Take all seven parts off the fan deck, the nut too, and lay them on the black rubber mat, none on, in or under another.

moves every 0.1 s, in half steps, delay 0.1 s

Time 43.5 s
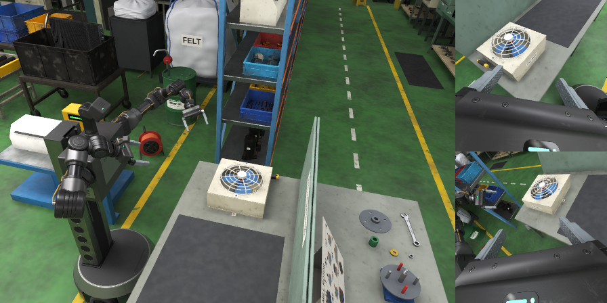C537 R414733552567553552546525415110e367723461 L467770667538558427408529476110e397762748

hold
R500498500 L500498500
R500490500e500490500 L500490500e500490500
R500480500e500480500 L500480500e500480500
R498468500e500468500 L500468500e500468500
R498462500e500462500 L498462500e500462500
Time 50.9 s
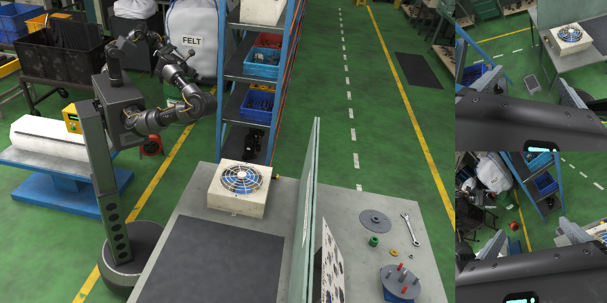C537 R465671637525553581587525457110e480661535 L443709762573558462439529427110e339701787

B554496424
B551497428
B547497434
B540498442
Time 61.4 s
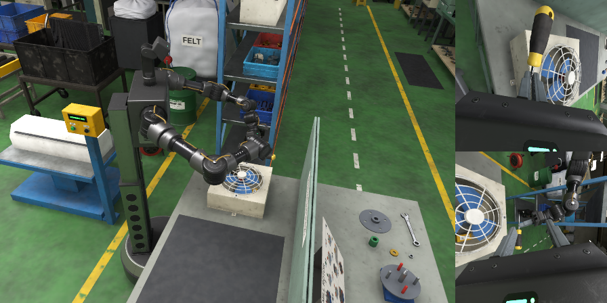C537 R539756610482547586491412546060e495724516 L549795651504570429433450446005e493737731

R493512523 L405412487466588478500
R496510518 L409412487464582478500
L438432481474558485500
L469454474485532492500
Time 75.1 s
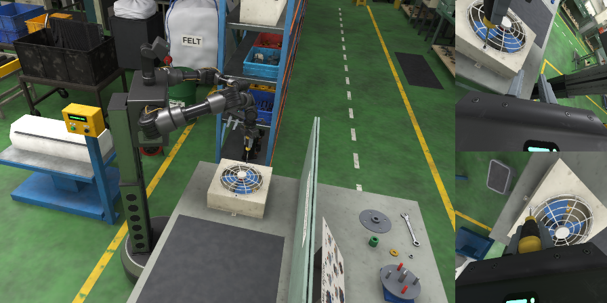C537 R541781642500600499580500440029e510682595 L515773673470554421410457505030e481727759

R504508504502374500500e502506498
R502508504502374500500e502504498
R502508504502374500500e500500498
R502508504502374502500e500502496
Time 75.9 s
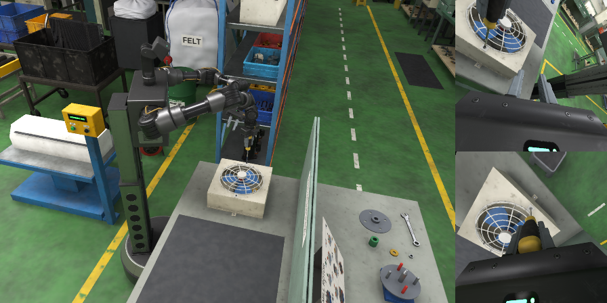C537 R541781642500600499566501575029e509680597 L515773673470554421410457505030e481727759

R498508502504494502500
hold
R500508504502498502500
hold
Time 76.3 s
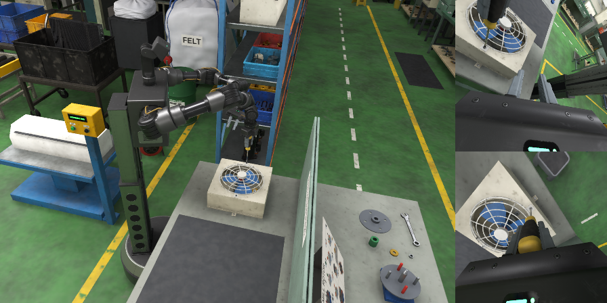C537 R541781642501600499564500577029e509680597 L515773673470554421410457505030e481727759

hold
R498498502
R500492502504506502500
R500490502504546502500
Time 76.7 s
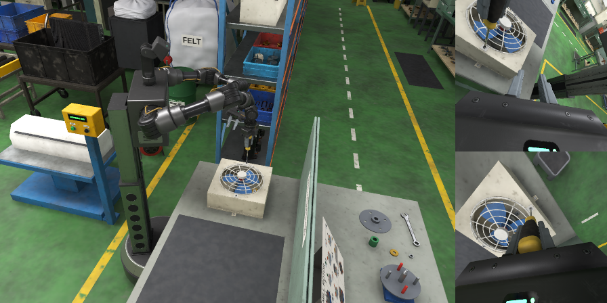C537 R541781642501600499564500577029e509679597 L515773673470554421410457505030e481727759

R500492500502590500500
R498496498500616498500
R498498496500622500500
R498500496500622500500
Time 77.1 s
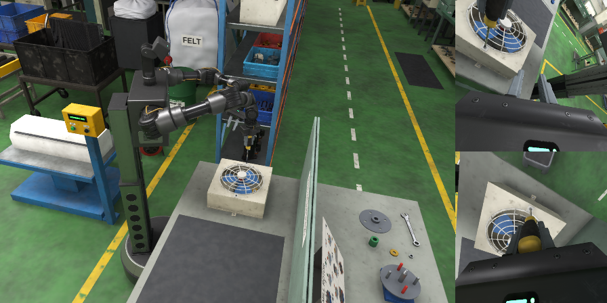C537 R541779642500600500599500515029e511684593 L515773673470554421410457505030e481727759

R498502498500622500500
R498500500500624500500
R498500500500624500500e507524493
R496500498500622500500e505516495
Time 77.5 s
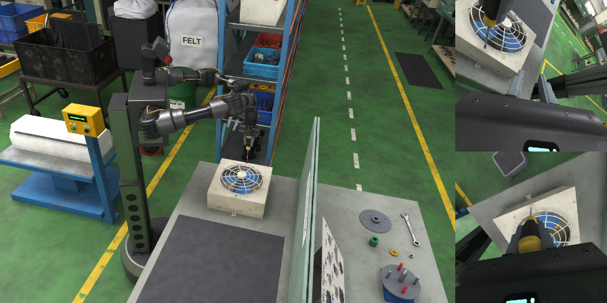C537 R541779642500600500576500435029e513690591 L515773673470554421410457505030e481727759

R496500498500624500500e500500496
R498500500500622500500
R498500502500624500500e500500502
R498500502500624500500e500498504
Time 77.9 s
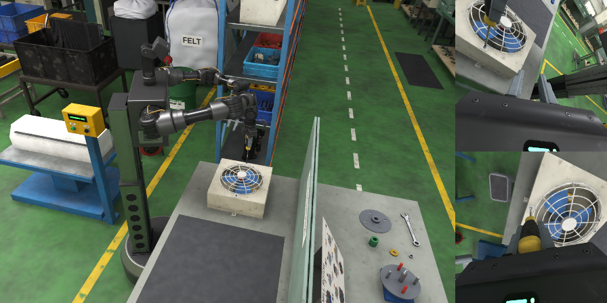C537 R541779642500600500512500401029e513691590 L515773673470554421410457505030e481727759

R498498502500624500500e500498504
R498500502500624500500e500500502
R498500500500622500500e498494500
R498500502500622500500e500502502
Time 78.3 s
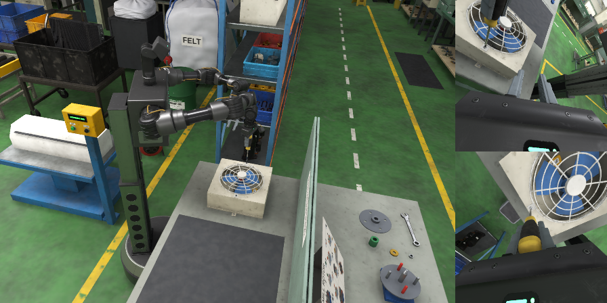C537 R540780642500600500432500426029e513690591 L515773673470554421410457505030e481727759

R498500502500622500500e500502502
R500500502500624500500e499500506
R500498502500622500500e499500506
R500500502500624500500e500502502
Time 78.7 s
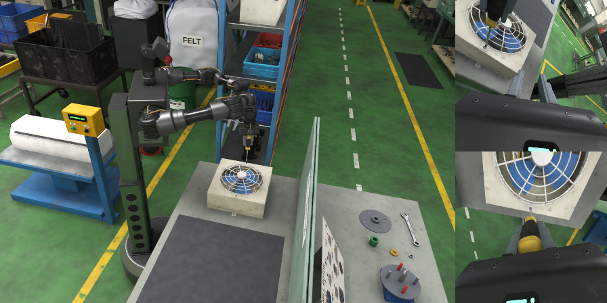C537 R540780642500600500400500503029e513690591 L515773673470554421410457505030e481727759

R500502502502616500500e500502498
R502508500502576500500
R500512498500524500500
R500514498500458500500
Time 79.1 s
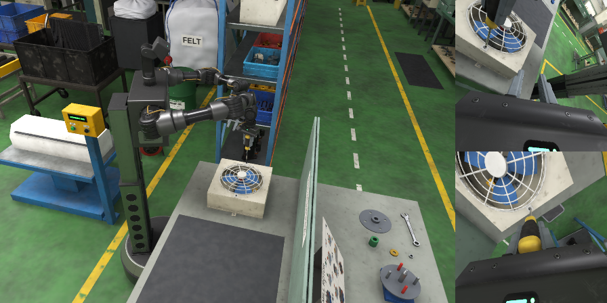C537 R540780643500600500422500563029e513691591 L515773673470554421410457505030e481727759

R498514498500408500500
R500514498498382500500
R500514498498374500500
R502514498500372500500
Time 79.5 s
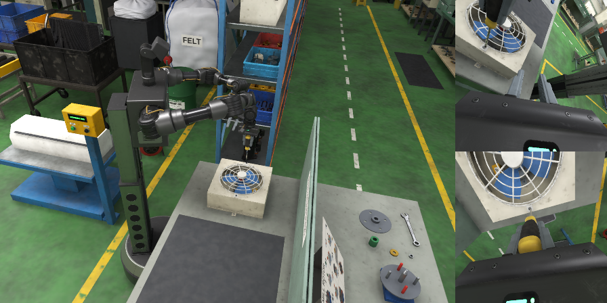C537 R540780642500600500400500508029e512687592 L515773673470554421410457505030e481727759

R502514498500374500500
R502514498500372500500
R502514498500372498500
R502514500502374500500e498492504
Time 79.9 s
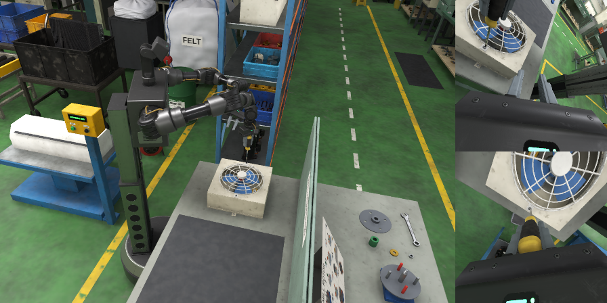C537 R540780642500600500429499429029e510682594 L515773673470554421410457505030e481727759

R504514500502374500500e500500500
R504514500502372500500e504510496
R504514502502374500500e502506496
R504514502502374500500e505510495
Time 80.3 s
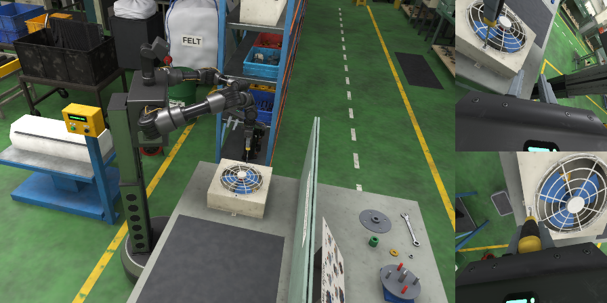C537 R540780641500600499507499400029e510681595 L515773673470554421410457505030e481727759

R504514502504374500500e505510495
R502514504504372502500e505512493
R502514504504372502500e504510496
R502514504502374502500e504510496
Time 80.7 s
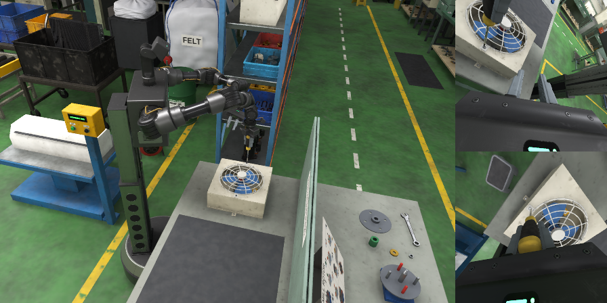C537 R541780641501600499580499440029e510681595 L515773673470554421410457505030e481727759

R500514504502374502500e504510496
R500514504502374502500e502506498
R500514504502372504500e502508498
R500514504502372504500e504514496
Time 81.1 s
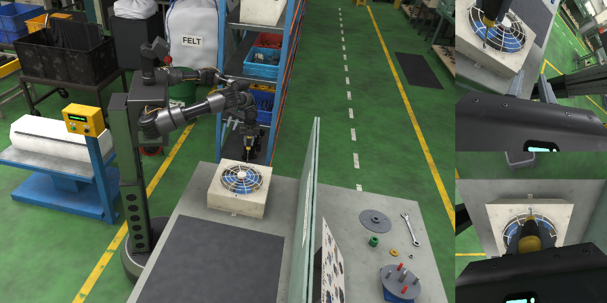C537 R541780642501600499595499532029e510681596 L515773673470554421410457505030e481727759

R498514504502382504500e502508498
R498514502502420502500e502506500
hold
hold
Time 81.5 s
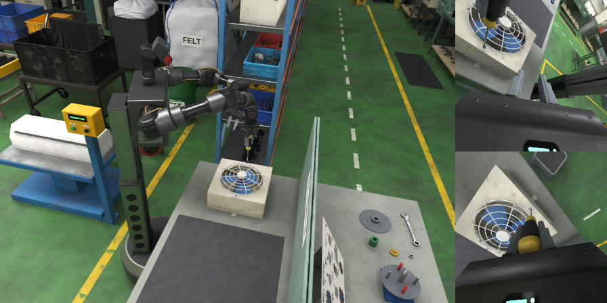C537 R541780642501600500565499576029e510681596 L515773673470554421410457505030e481727759

hold
R498502500
R498492498502506502500
R498490498502546502500
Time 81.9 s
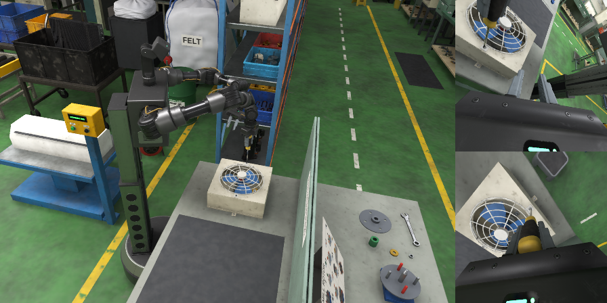C537 R541779642500600501567499574029e510681595 L515773673470554421410457505030e481727759

R498492498500590502500
R496498498500616500500
R498498498500622500500
R498500498500622500500
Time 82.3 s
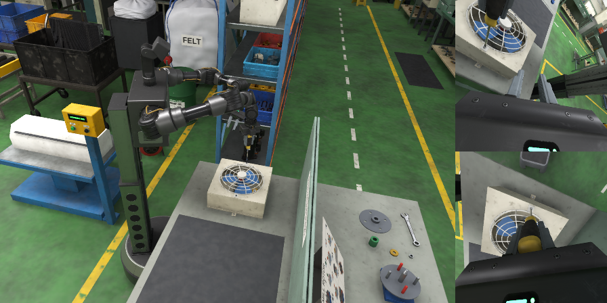C537 R541778642500600500599500515029e512685592 L515773673470554421410457505030e481727759

R500500500500622500500
R498500500500624500500
R496500500500624500500e502508496
R496500500500624500500e500500500
